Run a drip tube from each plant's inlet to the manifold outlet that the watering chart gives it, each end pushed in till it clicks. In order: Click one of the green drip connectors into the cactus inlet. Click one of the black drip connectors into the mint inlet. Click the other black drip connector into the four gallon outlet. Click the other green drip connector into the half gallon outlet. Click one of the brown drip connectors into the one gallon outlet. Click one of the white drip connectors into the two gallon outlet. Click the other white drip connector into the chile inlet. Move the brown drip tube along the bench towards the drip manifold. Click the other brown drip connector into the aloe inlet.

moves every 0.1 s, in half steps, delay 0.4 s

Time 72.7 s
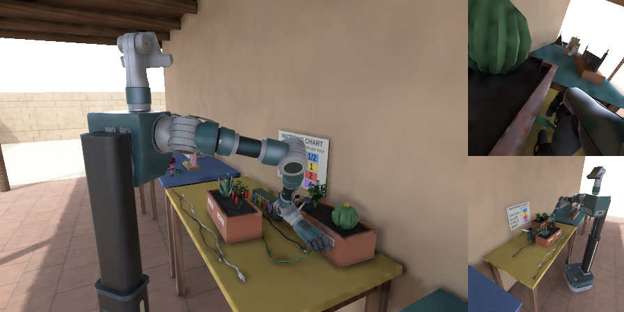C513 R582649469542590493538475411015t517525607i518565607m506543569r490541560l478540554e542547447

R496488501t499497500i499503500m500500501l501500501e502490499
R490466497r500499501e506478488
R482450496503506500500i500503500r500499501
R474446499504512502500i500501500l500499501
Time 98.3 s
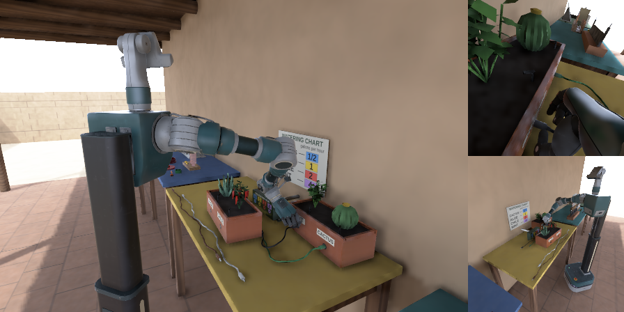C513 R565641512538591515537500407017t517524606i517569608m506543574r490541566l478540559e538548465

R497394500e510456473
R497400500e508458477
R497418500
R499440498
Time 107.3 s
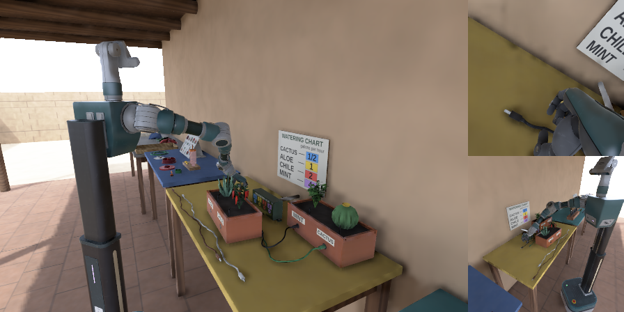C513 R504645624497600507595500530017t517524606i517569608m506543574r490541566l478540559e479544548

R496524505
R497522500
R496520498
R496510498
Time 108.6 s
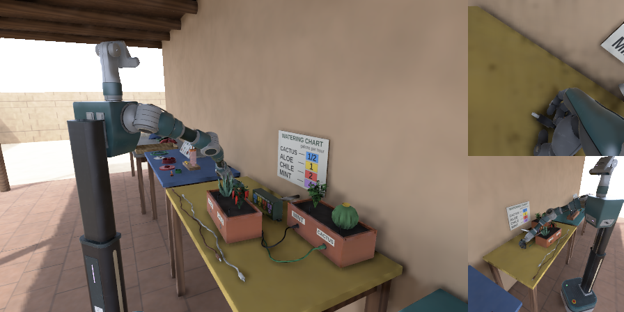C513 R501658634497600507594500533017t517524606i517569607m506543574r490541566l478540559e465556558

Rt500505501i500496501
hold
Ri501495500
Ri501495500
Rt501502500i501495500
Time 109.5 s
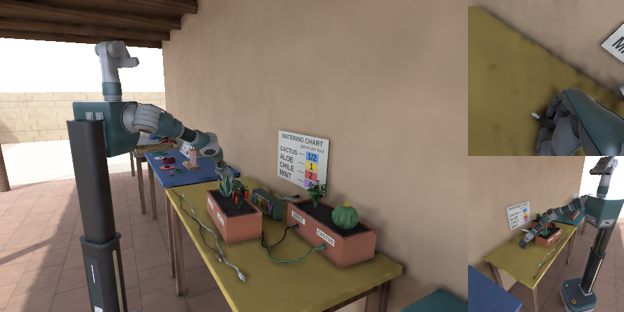C513 R501658634497600508594500533010t517528606i518563607m506543574r490541566l478540559e464557558

Rt500502499i500498499
Rt501508496i502492496m500500497r500500498l501500498
Rt502514493i503487492r500500497
Rt502514493i503486492m500500497l501500497
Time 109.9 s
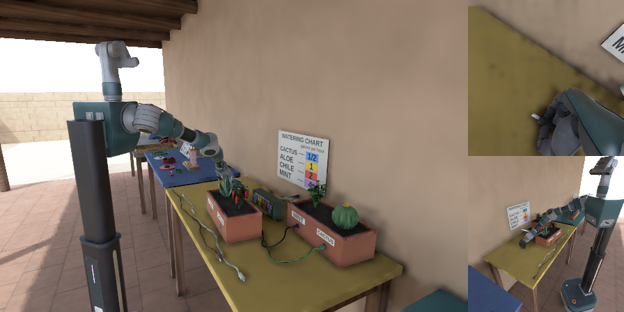C513 R501658634497600508594500533004t518532606i518558607m506543574r490541566l478540559e464557558

Rt502515492i503485492m500500497r500500497
Rm500500497r500500497l500500498
Rm500500497l500500498
Rm500500497r500500497l500500498
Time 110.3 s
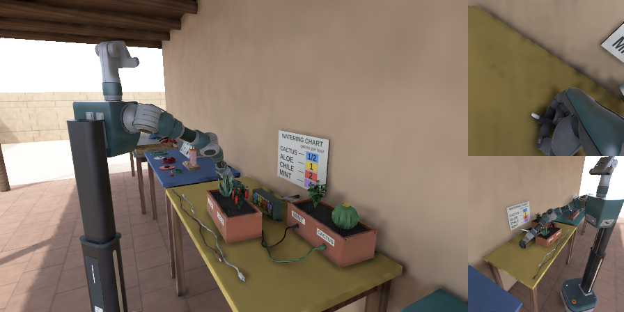C513 R501658634497600508594500533001t518534605i519557606m506543572r490541564l479540558e464557558

hold
Rm500500497r500501497l500501498
hold
hold
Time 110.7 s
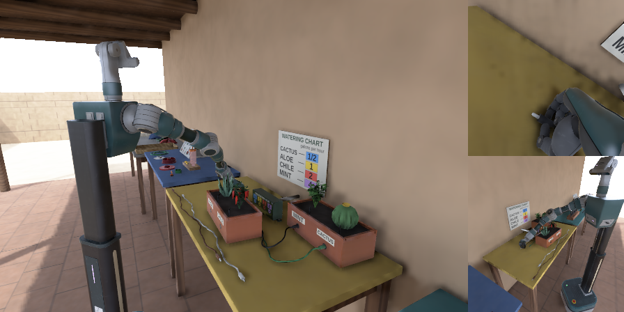C513 R501658634497600508594500533001t518535605i519557607m507543568r490541561l479540555e464557558

Rm500501498r499501499l500501499
hold
R495498496
R495476496m500501499r500501499l500500499
R495450494
R503426480506500501500
R505416464512500503500
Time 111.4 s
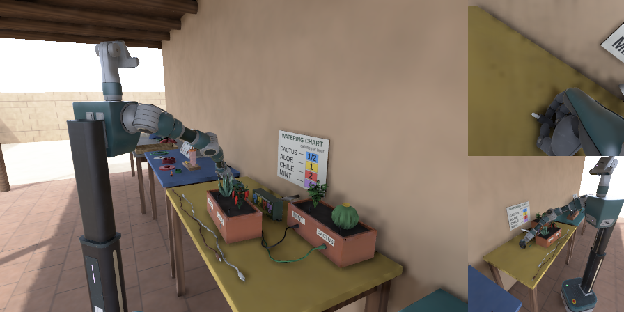C513 R501658634497600508594500533001t518535605i519557607m507544563r490542557l478542552e464557558

R512408449518502504500
R514404442521502504500e570430410
R514404439521502504500
R513404440521502504500
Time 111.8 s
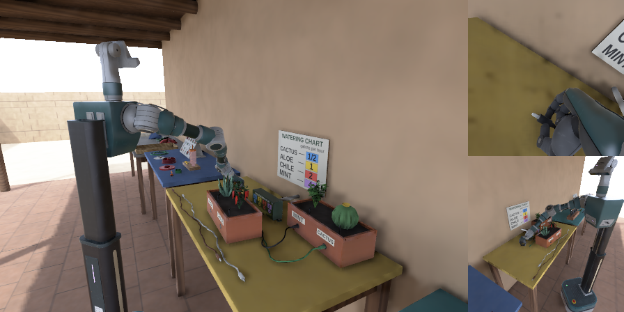C513 R501648632497599510594499533002t518535605i519557607m507545563r490543556l478541551e472549554

R514404442521500504500
R516406441521500504500
R516406441522500506500
R516404441522502506500
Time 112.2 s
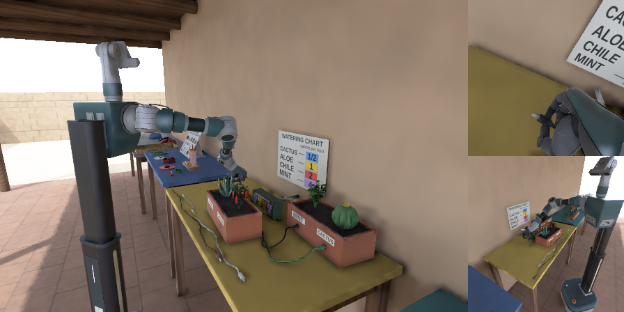C513 R505628621495597525595497531002t518535605i519557607m507545563r490543556l478541551e487535536

R516406441521500504500
R514408439521500502500
R518412437521500502500
R520414433521502502500t502514493i504484490
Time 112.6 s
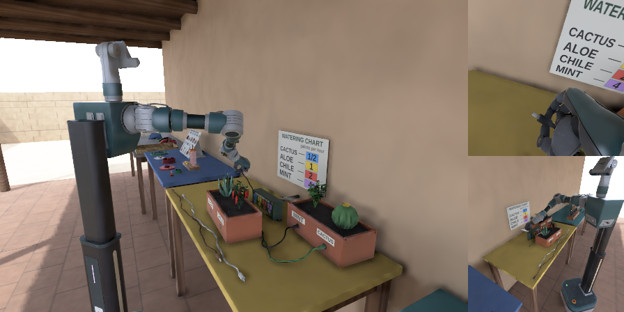C513 R509608610492592539595495530002t518535605i519557607m507545563r490543556l478541551e494527512

R520416430520500500500
R520418427520500497500
R521422424519500496500
R524426422519500496500e448510404
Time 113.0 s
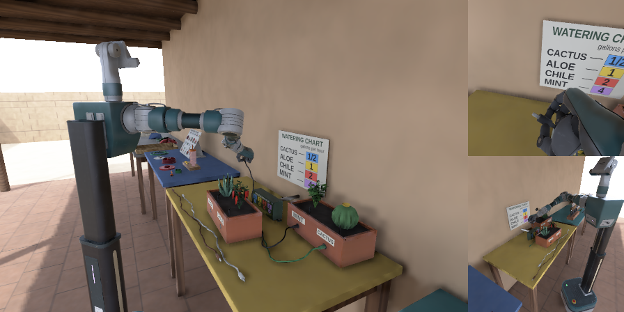C513 R513589597491584553595492529002t518535605i519557607m507545563r490543556l478541551e492523489

R524428419518500494500
R525430416520500493500
R525436414517500492500
R528438414516500491500
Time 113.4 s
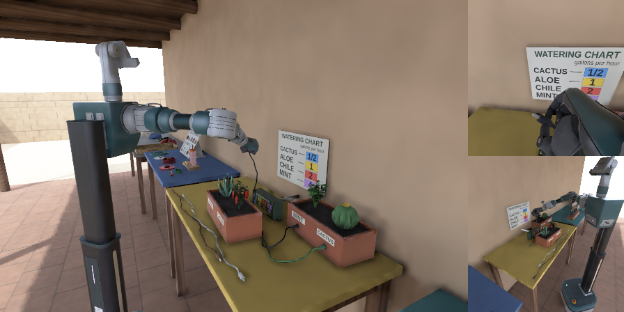C513 R518572582493577564595487527002t518534606i519557607m507545563r490543556l478541551e485522467

R530442413514502489500
R530444410516502488500
R529446408516500488500
R530446410514500489500
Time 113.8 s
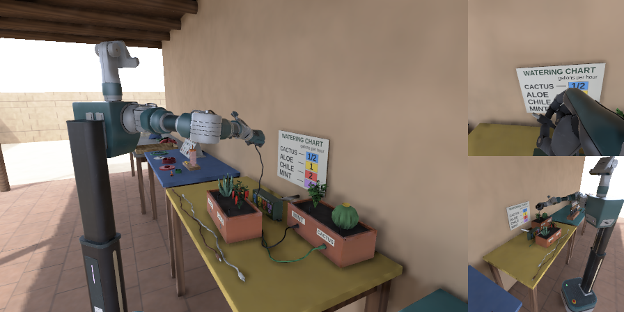C513 R524558565496568573595479525002t518534606i519557607m507545563r490543556l478541551e473523449

R531444412513500488500
R530444413513500488500
R527448412514498489500
R527450410513498490500
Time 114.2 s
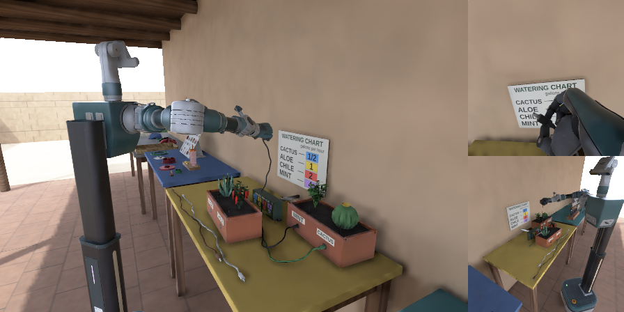C513 R531546546502560580593469521002t518534606i519557607m507545563r490543556l478541551e461514438

R527456407510500493500
R528462404508502494500
R524468402506504495500
R523474400505506496500
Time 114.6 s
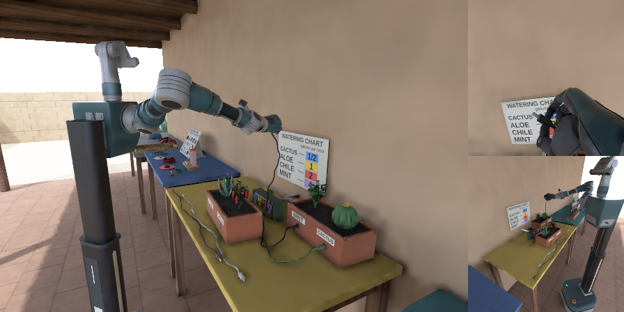C513 R538534528506552585590459518002t518534606i519557607m507545563r490543556l478541551e452494437

R520480397503508500500
R520486397501510502500
R519492396499512506500
R517500397496512508500
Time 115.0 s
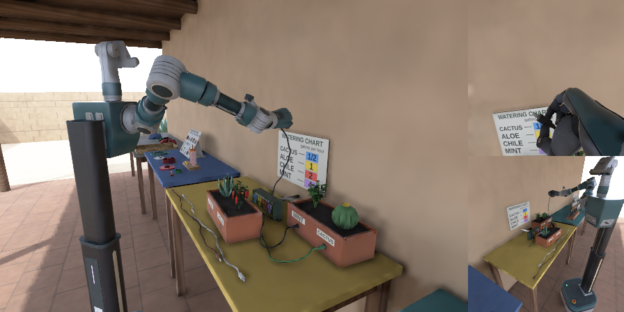C513 R544526507510547588588455514002t518534606i519557607m507545563r490543556l478541551e447486438

R515506396496514511500
R513512398496516511500
R513516398494516512500e514510502
R511520399492516513500e521514504
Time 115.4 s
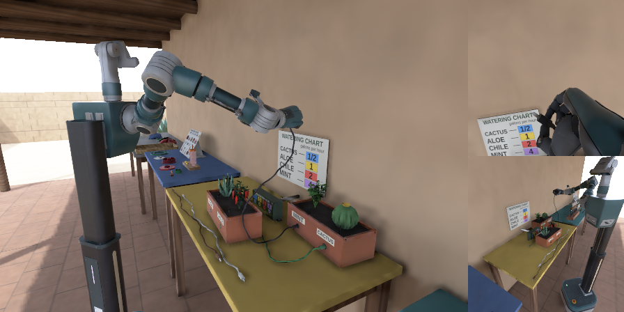C513 R549524485515547587590457507002t518534606i519557607m507545563r490543556l478541551e445482438

R511520399492516516500e526518505
R511520399492516516500
R511520399494516515500
R509518406494516515500
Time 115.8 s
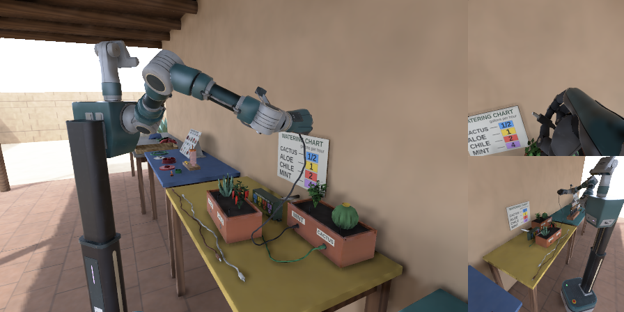C513 R553527462520551584594465499002t518534606i519557607m507545563r490543556l478541551e446482439

R504510442496510511500
R500502483
hold
hold
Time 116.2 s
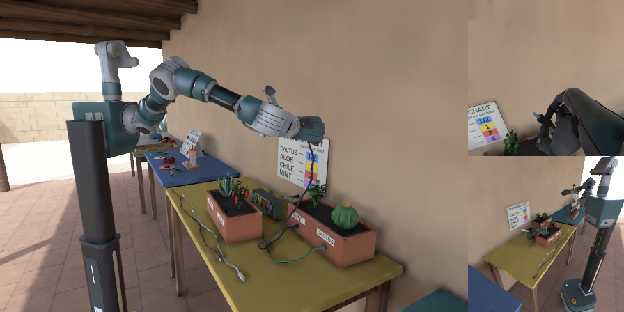C513 R556531440524557579596475489002t518534606i519557607m507545563r490543556l478541551e451485439

hold
hold
R499502506
hold
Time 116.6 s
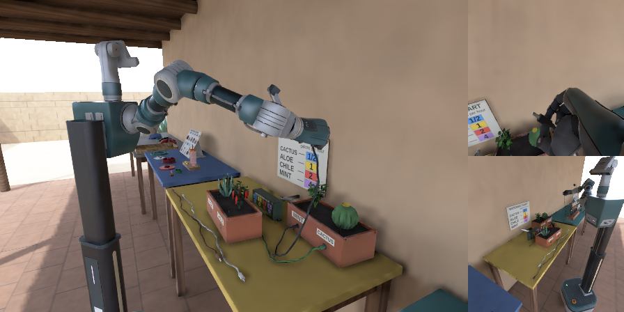C513 R556532435524559577597478487002t518534606i519557607m507545563r490543556l478541551e453488440

hold
hold
hold
hold
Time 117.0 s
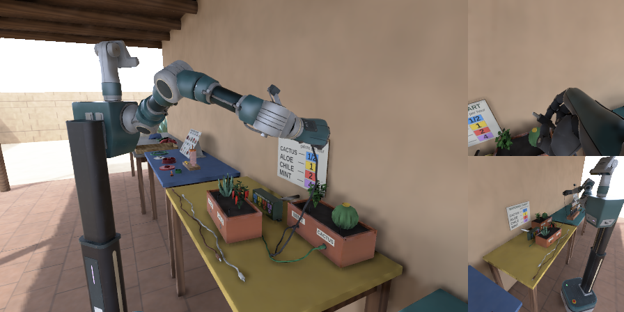C513 R556533435524559577597478487002t518534606i519557607m507545563r490543556l478541551e453488440

hold
hold
hold
hold
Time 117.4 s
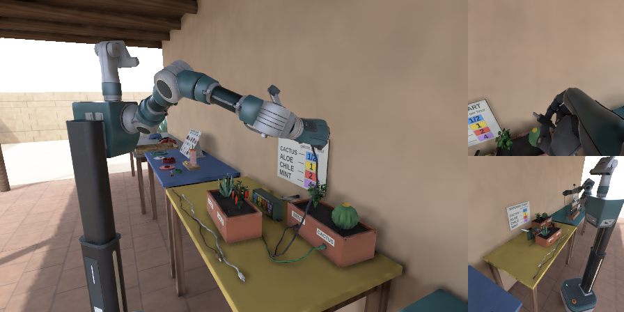C513 R556533435524559577597478487002t518534606i519557607m507545563r490543556l478541551e453488440

hold
hold
hold
hold
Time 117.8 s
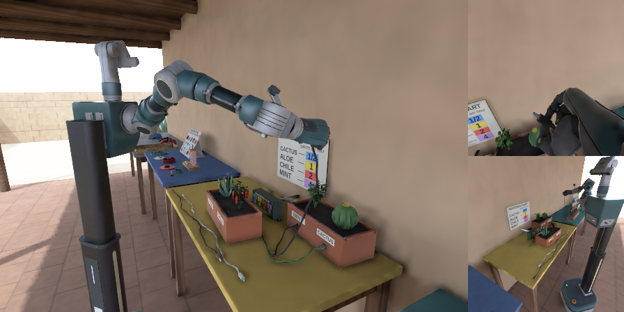C513 R556533435524559577597478487002t518534606i519557607m507545563r490543556l478541551e453488440

hold
hold
hold
hold
hold
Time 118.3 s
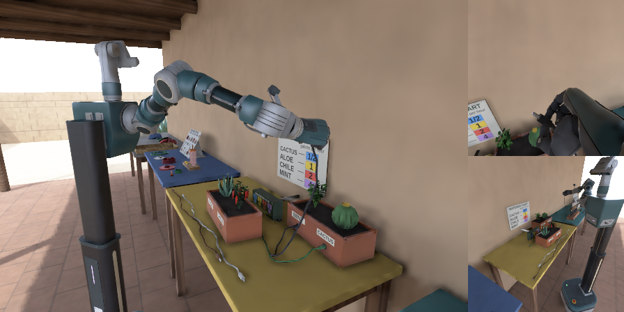C513 R556533435524559577597478487002t518534606i519557607m507545563r490543556l478541551e453488440

Rt500514493i503484489
hold
hold
hold
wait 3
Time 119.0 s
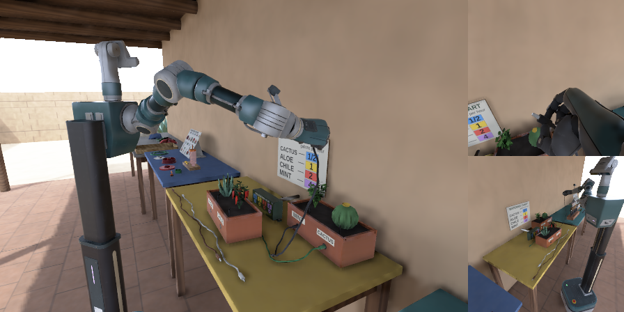C513 R556533435524559577597478487002t517535606i519557607m507545563r490543556l478541551e453488440

hold
hold
hold
hold
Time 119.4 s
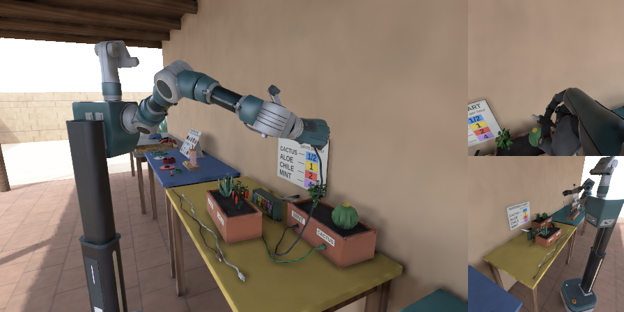C513 R556533435524559577597478487001t516535606i520557607m507545563r490543556l478541551e453488440

hold
Rt503514493i502484489
hold
hold
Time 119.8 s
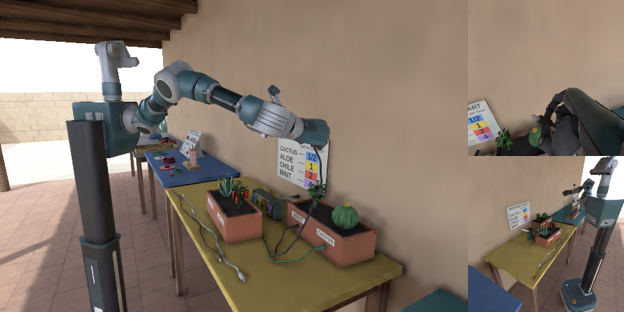C513 R556533435524559577597478487001t516535606i520557607m507545563r490543556l478541551e453488440

hold
hold
hold
hold
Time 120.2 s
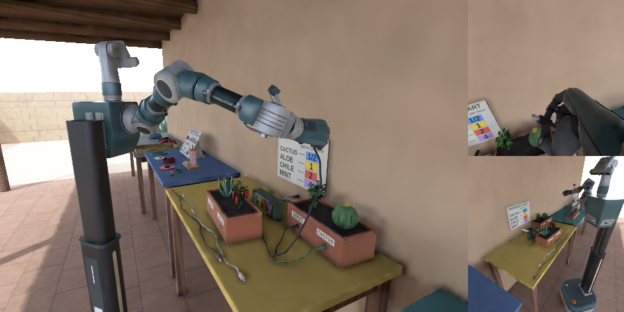C513 R556533435524559577597478487001t517535606i519557607m507545563r490543556l478541551e453488440

R483524508496504505500
R469552508493508510500
R454574509489510516500
R446586508486512518500
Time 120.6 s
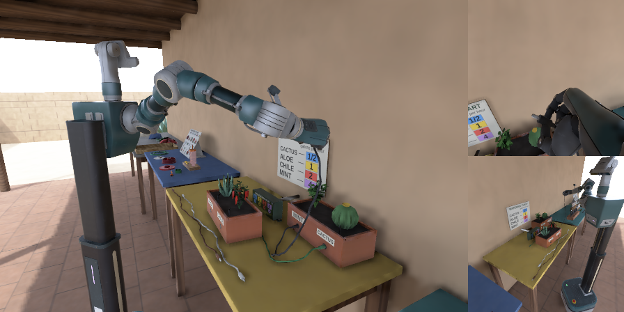C513 R556533435524559577597478487002t517534606i519557607m507545563r490543556l478541551e453488440

R444594509486512521500
R446596511484512522500
R446594511485510524500e496500498
R446594511487510522500
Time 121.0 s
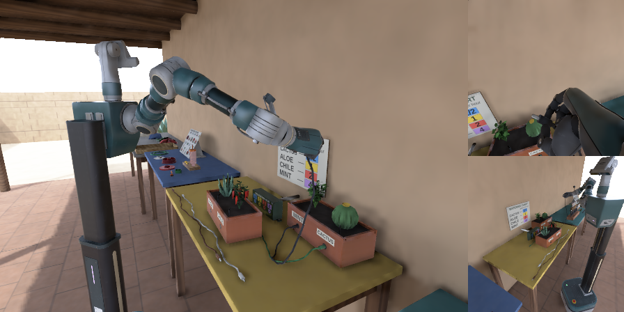C513 R551542435523564573597484483002t517534606i519557607m507545563r490543556l478541551e450485439

R448596514487508522500t504514493
R453596520486508521500
R463598530486506521500
R471598542487504520500
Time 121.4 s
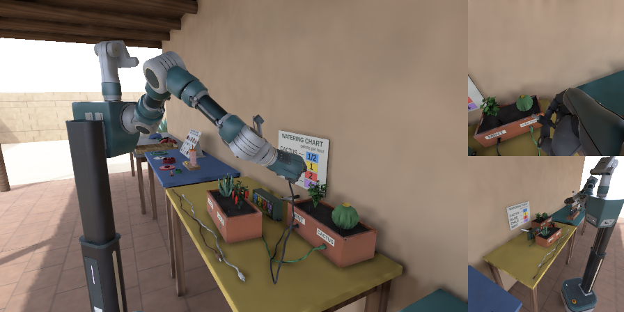C513 R540562436519574565597497476002t517534606i519557607m507545563r490543556l478541551e446482439

R480596553487502520500
R490592563488502517500
R501586572488500514500
R510580580487498512500
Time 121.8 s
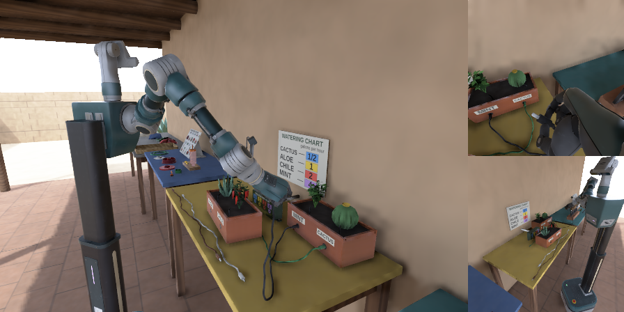C513 R530583439511582557595508470002t519534606i519556607m507545563r490543556l478541551e447484438

R516574585488496511500
R520570587490496510500
R526568588489496508500
R529566588489496508500
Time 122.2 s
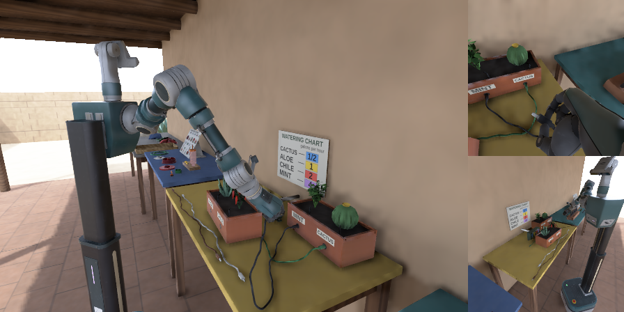C513 R527603450501587550593517468002t519534606i519556607m507545563r490543556l478541551e454492439

R533558590489496508500
R540552593488496507500
R547544595486494505500e583530603
R549540596486494505500e576532611
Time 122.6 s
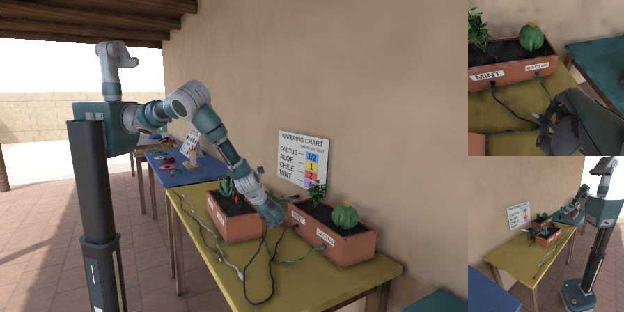C513 R531619467493590543592522469002t519534606i519556607m507545563r490543556l478541551e464503443

R542540596486490505500e554546589
R534534595489486506500
R518524581492480503500
R504518565494476502500
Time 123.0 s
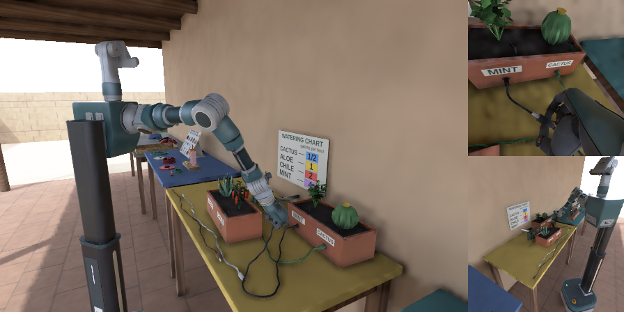C513 R540630486487593535592524470002t519534606i519556607m507545563r490543556l478541551e479511458

R494514552496474501500
R485510544497474502500
R480510537497476502500
R479508536498476501500
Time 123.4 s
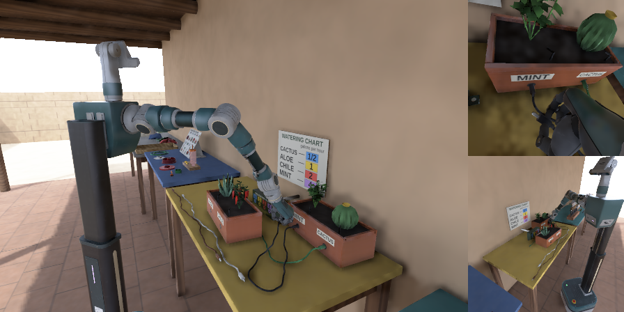C513 R547638504479594526594527477002t519534606i519556607m507545563r490543556l478541551e487520472

R480508537498474501500
R480508537498474501500
R479508536498474501500
R478508537497474502500
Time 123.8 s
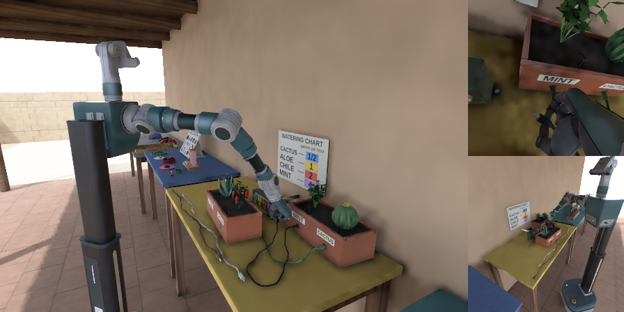C513 R545641514473594519596529494002t519534606i519556607m507545563r490543556l478541551e489525476

R478508537497474502500
R478508537497476502500
R479508536498476501500
R479506536498476501500
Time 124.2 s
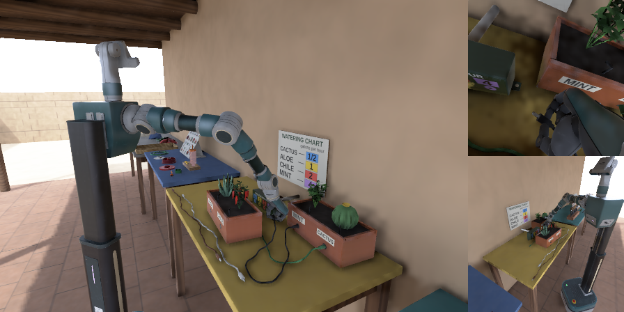C513 R542643521469594513595530512002t519534606i519556607m507545563r490543556l478541551e490527479

R480506530497478502500
R482504526498482501500
R489502516500488500500
Rt500515492i503485490
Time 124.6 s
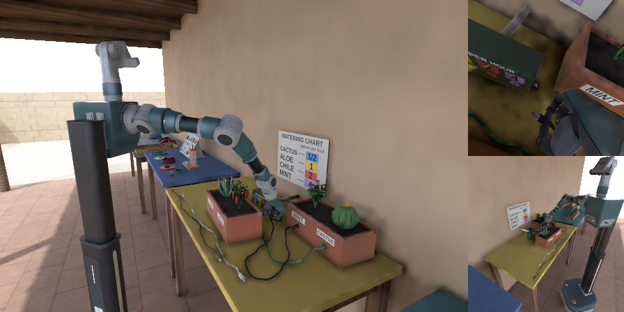C513 R538645528465594505590532528002t519534606i519556607m507545563r490543556l478541551e490530482

hold
hold
hold
R494496499
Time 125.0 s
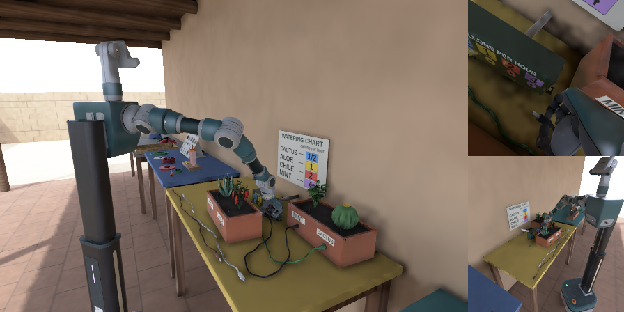C513 R536647533464593499586534539002t519534606i519556607m507545563r490543556l478541551e491533485

R493494498
R492494496
R493496498
hold
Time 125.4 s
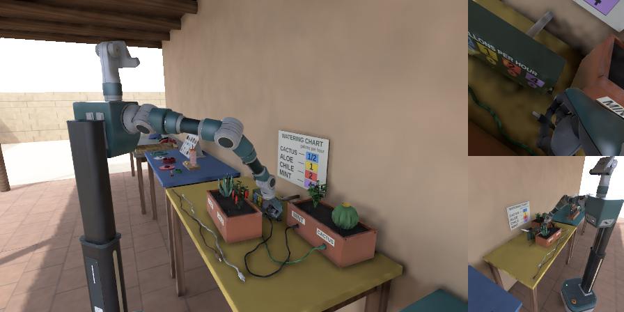C513 R536647533464593499585534539002t519534606i519556607m507545563r490543556l478541551e491533485

hold
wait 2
R494498505497508500500
R493498508497516500500
R492498513497522500500
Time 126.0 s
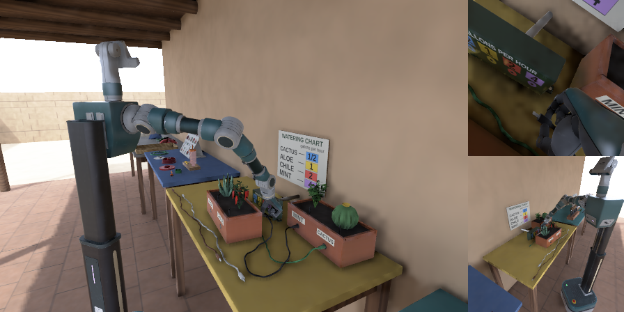C513 R535647533464593499585534539002t519534606i519556607m507545563r490543556l478541551e491532484

R492500513496524501500
R491500514496526501500
R492500513496526501500
R492498513496526501500
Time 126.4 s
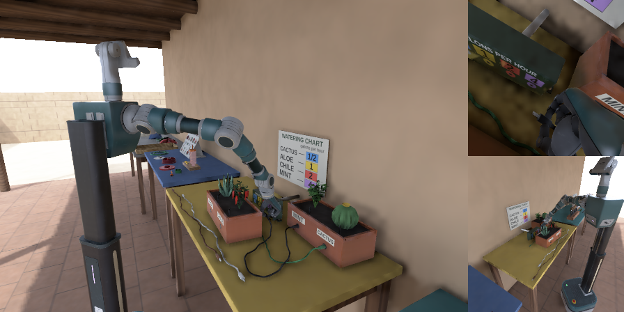C513 R535647534464593500588534532002t519534606i519556607m507545563r490543556l478541551e491532485

R492500513496526501500
R492500513497526500500
R493500510497526500500
R493500508497526500500
